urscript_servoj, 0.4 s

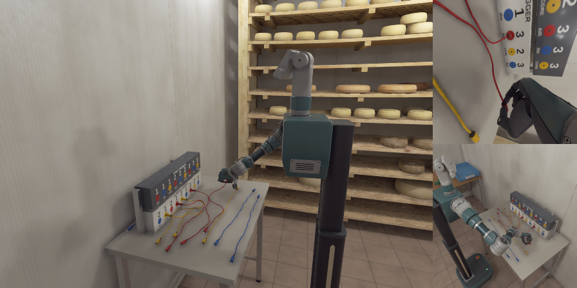R joints 14 70 -54 104 -6 -64 51, 444 -467 58, 1 -70 -71, 100 1 0, 2, tips 18 34 106, 19 57 108, 6 45 64, -10 43 57, -22 41 52. Torso joints 801. Base. Camera 121 1009 733, 24 -93 -27, -97 -25 -2
servoj([0.2502, 1.2236, -0.9447, 1.8136, -0.0992, -1.1151, 0.8883])
rq_move(249)
set_thumb([0.018, 0.034, 0.106])
set_index([0.019, 0.057, 0.108])
set_middle([0.006, 0.045, 0.064])
set_ring([-0.010, 0.043, 0.057])
set_little([-0.022, 0.041, 0.052])
set_torso([0.801])
set_base([0.000, 0.000, 0.0000])

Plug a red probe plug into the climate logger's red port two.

servoj([0.3031, 1.1748, -1.0085, 1.8930, -0.1816, -1.0013, 0.7470])
rq_move(255)
set_thumb([0.019, 0.037, 0.105])
set_index([0.019, 0.054, 0.106])
set_little([-0.021, 0.040, 0.052])
set_base([0.000, 0.000, 0.0002])
